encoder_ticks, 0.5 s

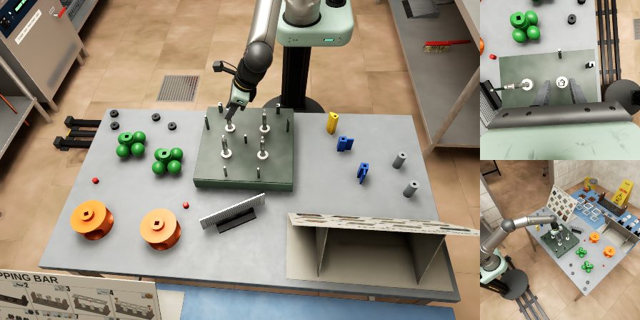R joints 17 46 9 71 -36 62 -86, 666 -235 156, 1 -43 -90, -100 -1 -1, 37. Torso joints 545. Base. Camera 1370 -77 912, -56 -11 -82, -10 99 -7
2247,2572,2145,2851,1644,2755,1071,37,545,0,0,2048

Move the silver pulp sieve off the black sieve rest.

2179,2624,2149,2739,1559,2675,997,24,545,0,0,2048
